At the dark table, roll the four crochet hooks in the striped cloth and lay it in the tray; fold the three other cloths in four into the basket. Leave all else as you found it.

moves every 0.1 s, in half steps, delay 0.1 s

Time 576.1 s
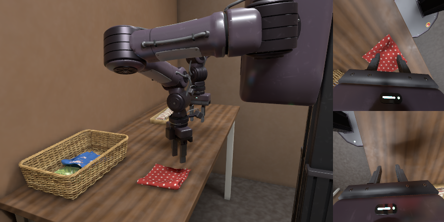C517 R535598514499600500408499539039e591498551 L511611447498600501548502412048e480511388

L503510481502466501500
L506510480502466501500
L504510479502464501500
L503510481502466501500
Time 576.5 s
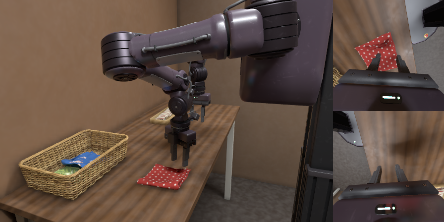C517 R535598514499600500408499539039e591498551 L511613443497600502570503429045e479514384

L505510482502466501500
L505510482502466501500
L505510482502468501500e501506489
L503508486502472501500
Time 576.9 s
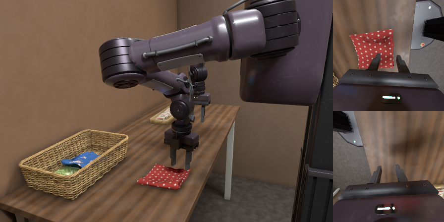C517 R535598514499600500408499539039e591498551 L512615439496600502586504450045e479518380

L501506489502480501500
L501504494500490500500
L502502496
hold
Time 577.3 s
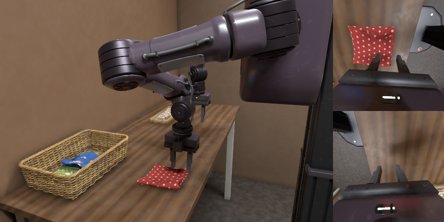C517 R535598514499600500408499539039e591498551 L512615437495600502592505462045e479518378

hold
hold
L498516499
L496532503
L496542503
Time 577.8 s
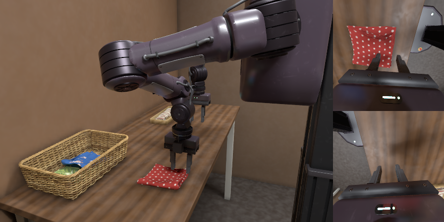C517 R535598514499600500408499539039e591498551 L512618437495600502592505461045e480519378

L496546503
L499538502
L500526500
L501516498
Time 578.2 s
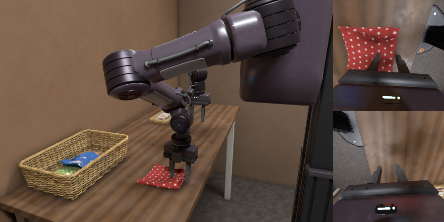C517 R535598514499600500408499539039e591498551 L511626438495600502592505461045e481524379

L501512498
hold
hold
L498506499502500501495
L497506501
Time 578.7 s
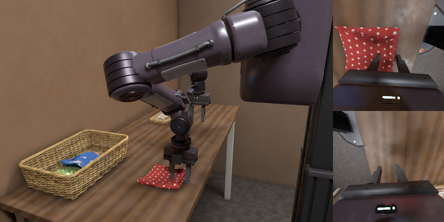C517 R535598514499600500408499539039e591498551 L511627438496600502592505461045e481525379

hold
L495506502
L492506503
L490506502501498503495
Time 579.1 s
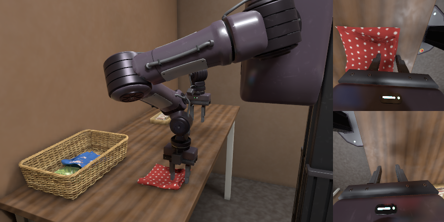C517 R535598514499600500408499539039e591498551 L511627438496600502592504461041e481525379

L489506503
L492506503501500503495
L489506503
L492506503500500500495
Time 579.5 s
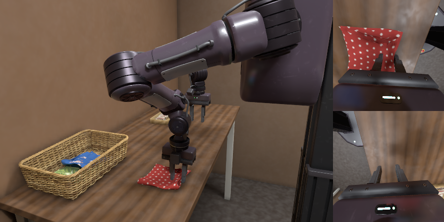C517 R535598514499600500408499539039e591498551 L509627439495600502592505461031e481525379

L490506502
L493506501500500500495
L493506501
L494506499500500500495
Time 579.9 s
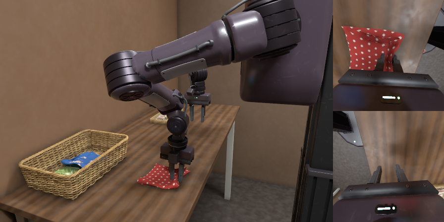C517 R535598514499600500408499539039e591498551 L508627440495600502592505461021e481524380

L494506499
L496506498500500500495
L494506499
L494506499500498500496
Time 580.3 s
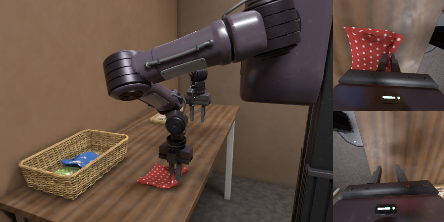C517 R535598514499600500408499539039e591498551 L507627440495600502592505461012e481524379

hold
L499506497500500500497
hold
L499506497499500502497
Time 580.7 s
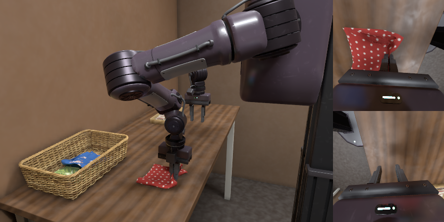C517 R535598514499600500408499539039e591498551 L506627440495600502592505461003e481524379

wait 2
L499506497500500500504
hold
L499500497
L499490497e496488503
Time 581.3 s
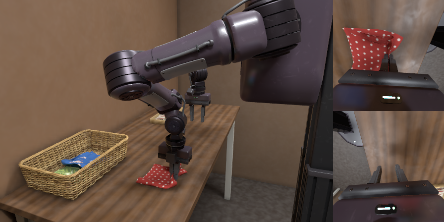C517 R535598514499600500408499539039e591498551 L506627440495600502592505461003e481524380

L496478498
L497470501
L496468503
L496470500
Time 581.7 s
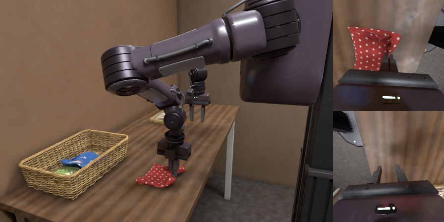C517 R535598514499600500408499539039e591498551 L505623441495600502592505461003e480521379

L497474501
R501502498 L498482499
hold
hold
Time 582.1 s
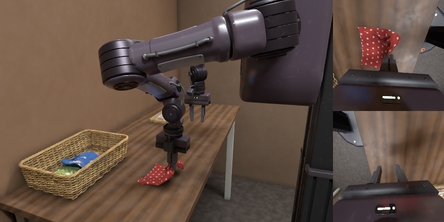C517 R535598514499600500408499539039e591498551 L504617441495600502592505461003e479518379

hold
hold
L498494499
L495484502499500497500
L489474503
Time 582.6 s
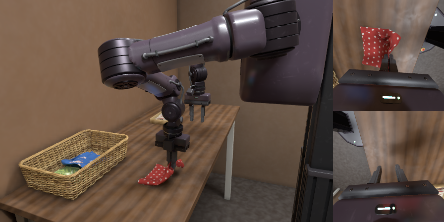C517 R535598514499600500408499539039e591498551 L504616441495600502592505461003e479518378

L485464503499500497500
L483458502498500495500e495458502
L482456504498498495500e495448506
L483454502497496496500e496454500
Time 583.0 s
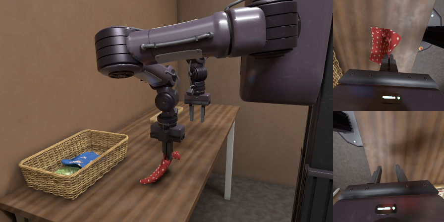C517 R535598514499600500408499539039e591498551 L500607442498600501592502461003e478512378

L487454500499496497500e497454501
L488454498500494500500e499450497
L488452496500492500500e501458494
L488452496500490500500e502454492
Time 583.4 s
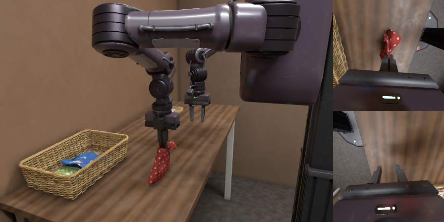C517 R535598514499600500408499539039e591498551 L497596443500600500594501465003e478501378

L488452496500490500500e505448496
L488454496500492500500e506448497
L491460495500492500500e509450496
L493468496500494500500e507464495
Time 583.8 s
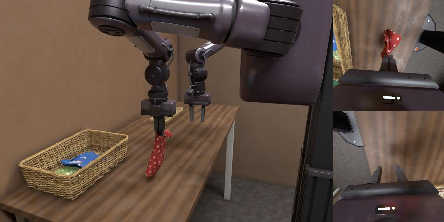C517 R535598514499600500408500539039e591498551 L494586442500600500596500472003e478490376

L496480498498496499500
L498492499
hold
L501500498502500501500
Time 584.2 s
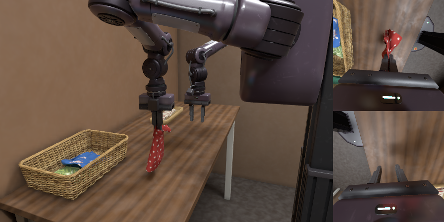C517 R535598514499600500408499539039e591498551 L493582442500600499597500475003e480485376

hold
hold
L501502498
hold
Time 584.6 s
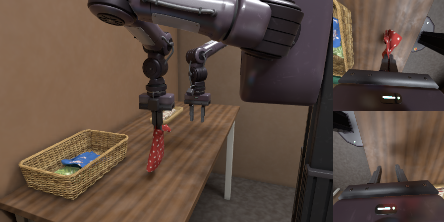C517 R535598514499600500408499539039e591498551 L493581442500600500597500474003e479485375

hold
hold
L498498495500496500500
L493492492500492500500
L485484490500486500500e504482488
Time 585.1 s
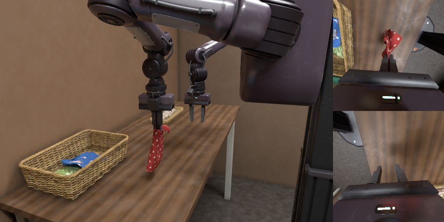C517 R535598514499600500408499539039e591498551 L493581442500600500597500476003e479485375

L481480485500482500500e508470489
L475474483500476500500e508472480
L470470480500472500500
L469470477500472500500
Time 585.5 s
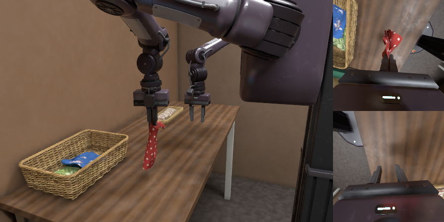C517 R535598514499600500408500539039e591498551 L488577439500600500599500489003e481480371

L468468479500472500500e508478475
L468470479500472500500e514468482
L468472479500472500500e512474481
L467476481500472500500
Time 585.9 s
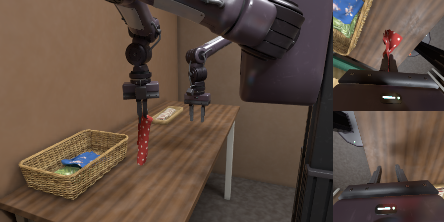C517 R535598514499600500408499539039e591498551 L481570435500600500599500511003e483475365

L464482479500470500500
L462490478500472500500
L459494479499472502500
L461496480499472502500e505492496
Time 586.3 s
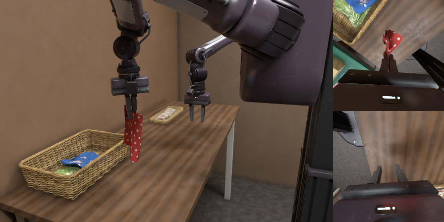C517 R535598514499600500408499539039e591498551 L472565430500600500595500533003e484474361

L460498481500472500500e508484497
L458496481500472500500e505490496
L458496481500472500500e500500496
L459498479500470500500
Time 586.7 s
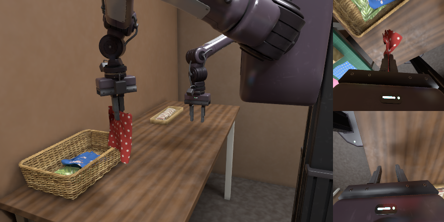C517 R535598514499600500408499539039e591498551 L463564426500600500585500552003e485472359

L461498480500472500500
L461498480499472502500
L459498479499472502500
L458496481502472501500
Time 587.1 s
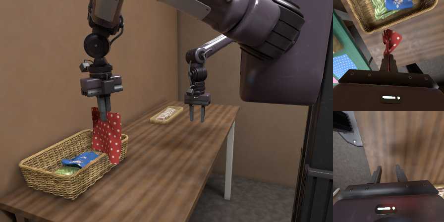C517 R535598514499600500408499539039e591498551 L453563422500600500572500570003e484474358

L458496481502472501500
L461498480500472500500
L461498480500472500500
L465498482499474502500
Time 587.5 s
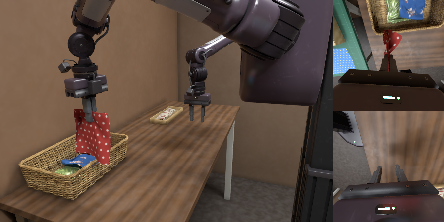C517 R535598514499600500408499539039e591498551 L444562418500600500555500584003e484475358

L472498485499478502500
L480498490500486500500
L488498494500490500500e499496511
L494500495
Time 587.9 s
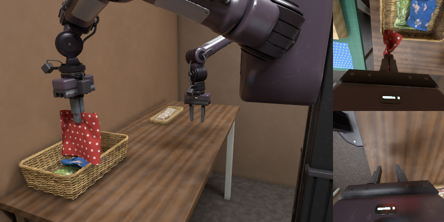C517 R535598514499600500408499539039e591498551 L437562415500600500541500591003e483476359

hold
hold
hold
hold
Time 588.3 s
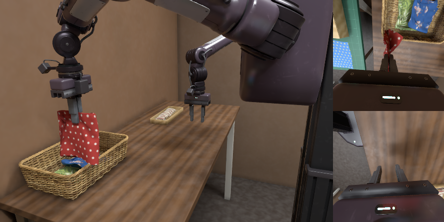C517 R535598514499600500408499539039e591498551 L436562414500600500538500592003e483476360

B502499500
B509498500
L502502501 B519496500
B529494500
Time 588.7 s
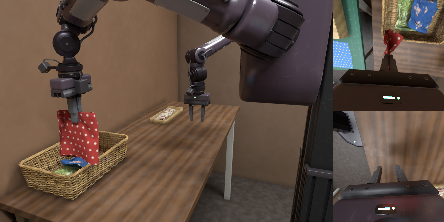C517 R534598514499600500408499539039e590498552 L435561415500600500539500592003e482476361

B536492499
B541491499
B542490499
B540491499
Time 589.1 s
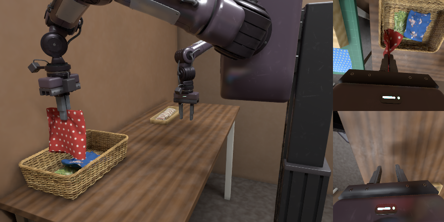C517 R521598523500600500408500539039e577498561 L422562425500600500539500592003e469476370

B535492499
R504500497500500500500 B529493500
B521495500
B511498500
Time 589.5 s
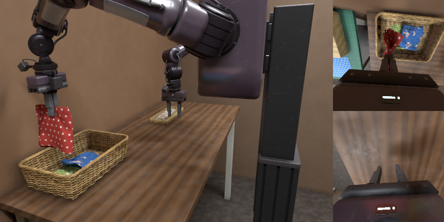C517 R508598533500600500408500539039e564498570 L408562435500600500539500592003e456476379

hold
hold
hold
hold
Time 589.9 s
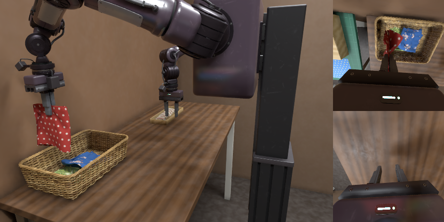C517 R506598534500600500408500539039e562498572 L407561436500600500539500592003e453476381

hold
hold
hold
hold
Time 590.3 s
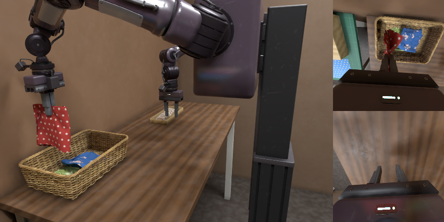C517 R506598535500600500408500539039e562498572 L406562436500600500539500592003e453476381

hold
hold
hold
hold
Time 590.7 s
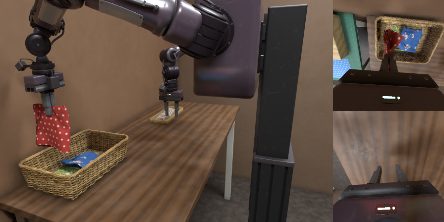C517 R506598535500600500408500539039e562498572 L406562436500600500539500592003e453476381

L502510496
L500522496
L497538492
L498550487
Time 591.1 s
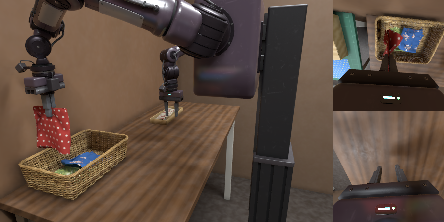C517 R506598535500600500408500539039e562498572 L406564436500600500539500592003e453477381

L497558485
L496562487
L497560489
L498556490499498502500
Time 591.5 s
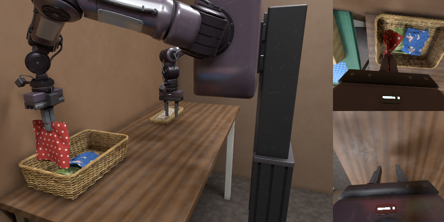C517 R506598535500600500408500539039e562498572 L405576433500600500539500592003e451483380

L501552494496498503500e494518512
L502548496496500503500
L502544501496500503500
L503540504495500502500e493536514
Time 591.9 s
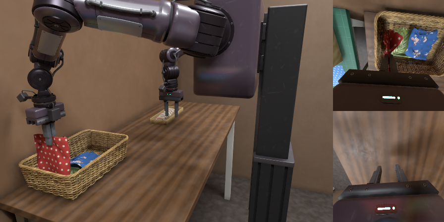C517 R506598535500600500408500539039e561498572 L405588432499600498538503592003e450488382

L506534510494500503500e492532523
L510530516494500503500
L511526522494500503500
L512524524494500503500
